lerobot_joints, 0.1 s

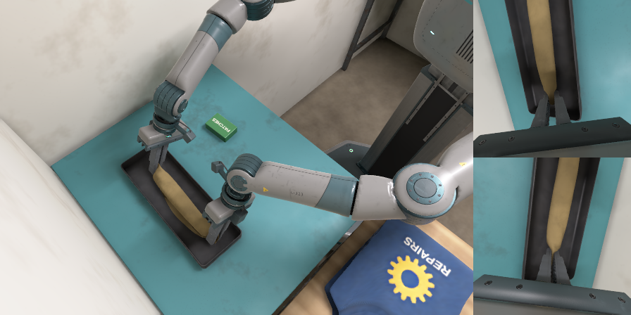R joints 80 21 -110 46 93 -43 -73, 878 -247 24, 40 9 -91, 89 19 41, 5. L joints 72 4 -90 53 53 -68 -21, 822 27 23, 40 8 -91, -89 -19 -41, 12. Torso joints 800. Base. Camera 908 284 899, -26 -44 -86, -87 50 1
{"right_j1.pos": 80.1, "right_j2.pos": 21.3, "right_j3.pos": -110.3, "right_j4.pos": 46.1, "right_j5.pos": 92.6, "right_j6.pos": -42.6, "right_j7.pos": -73.5, "right_grip.pos": 4, "left_j1.pos": 71.6, "left_j2.pos": 4.1, "left_j3.pos": -89.5, "left_j4.pos": 52.7, "left_j5.pos": 52.6, "left_j6.pos": -67.8, "left_j7.pos": -21.3, "left_grip.pos": 9, "t1.pos": 799.7, "forward.pos": 0.0, "left.pos": 0.0, "turn_left.pos": 0.0}

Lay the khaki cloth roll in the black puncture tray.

{"right_j1.pos": 80.7, "right_j2.pos": 21.8, "right_j3.pos": -110.3, "right_j4.pos": 47.1, "right_j5.pos": 92.4, "right_j6.pos": -43.1, "right_j7.pos": -72.9, "right_grip.pos": 16, "left_j1.pos": 72.1, "left_j2.pos": 4.5, "left_j3.pos": -89.3, "left_j4.pos": 53.8, "left_j5.pos": 52.8, "left_j6.pos": -68.7, "left_j7.pos": -21.0, "left_grip.pos": 17, "t1.pos": 799.8, "forward.pos": 0.0, "left.pos": -0.1, "turn_left.pos": 0.0}
